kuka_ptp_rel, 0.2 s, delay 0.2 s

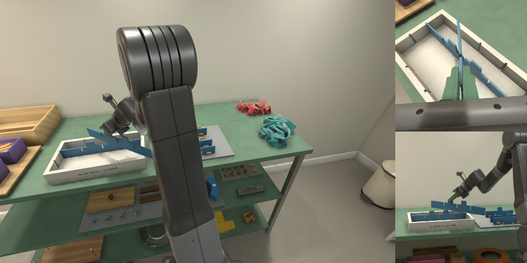R joints -29 29 98 -110 -30 -95, 513 398 160, 29 69 -66, 92 -38 1, 4. Torso joints 416. Base. Camera -81 5 595, 82 4 -58, 5 -100 0

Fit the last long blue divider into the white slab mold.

PTP_REL {A1 -1.00, A2 3.09, A3 -5.51, A4 -3.91, A5 -7.81, A6 -1.96}
GRIP(0.5)
